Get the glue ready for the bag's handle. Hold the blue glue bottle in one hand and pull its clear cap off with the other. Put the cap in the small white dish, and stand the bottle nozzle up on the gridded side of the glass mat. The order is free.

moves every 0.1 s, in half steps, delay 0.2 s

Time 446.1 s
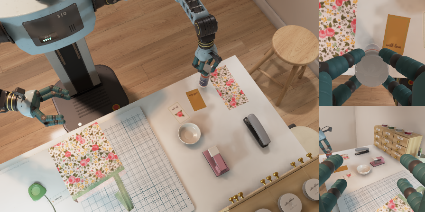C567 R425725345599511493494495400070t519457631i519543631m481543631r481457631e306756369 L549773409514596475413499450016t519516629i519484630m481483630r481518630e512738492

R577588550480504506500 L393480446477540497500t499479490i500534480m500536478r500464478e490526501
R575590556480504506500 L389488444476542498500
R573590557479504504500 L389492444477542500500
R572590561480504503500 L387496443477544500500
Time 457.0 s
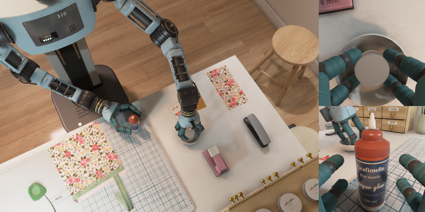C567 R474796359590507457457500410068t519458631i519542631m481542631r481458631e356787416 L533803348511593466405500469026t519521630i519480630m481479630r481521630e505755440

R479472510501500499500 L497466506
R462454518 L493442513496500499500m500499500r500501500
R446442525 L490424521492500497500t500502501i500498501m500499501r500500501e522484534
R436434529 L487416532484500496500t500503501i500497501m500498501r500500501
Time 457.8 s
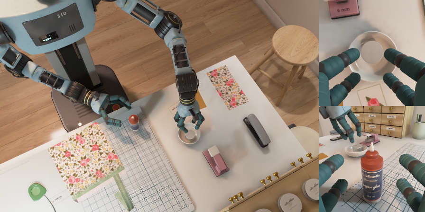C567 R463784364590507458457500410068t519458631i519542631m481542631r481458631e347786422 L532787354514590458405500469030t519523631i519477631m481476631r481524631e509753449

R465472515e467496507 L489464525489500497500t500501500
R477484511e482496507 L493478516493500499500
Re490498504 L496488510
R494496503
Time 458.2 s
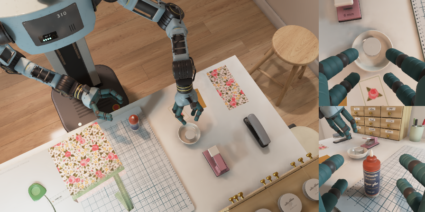C567 R456778367590507458457500410068t519458631i519542631m481542631r481458631e340785426 L530780358516586451405500469033t519524631i519476631m481476631r481524631e512752458

hold
hold
hold
hold
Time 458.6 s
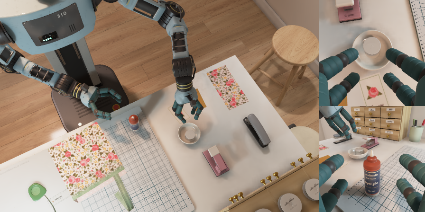C567 R455777367590507458457500410068t519458631i519542631m481542631r481458631e338785426 L530779359516585450405500469033t519525631i519476631m481476631r481524631e512751460

hold
hold
hold
hold
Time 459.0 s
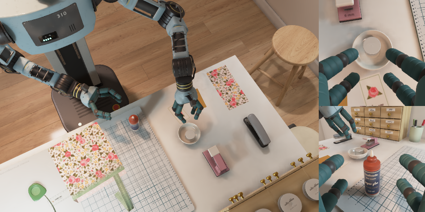C567 R455777367590507458457500410068t519458631i519542631m481542631r481458631e338785426 L530779359516585450405500469033t519525631i519476631m481476631r481524631e512751460

hold
hold
hold
hold
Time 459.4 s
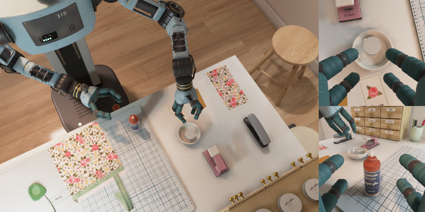C567 R455777367590507458457500410068t519458631i519542631m481542631r481458631e338785426 L530779359516585450405500469033t519525631i519476631m481476631r481524631e512751460

done
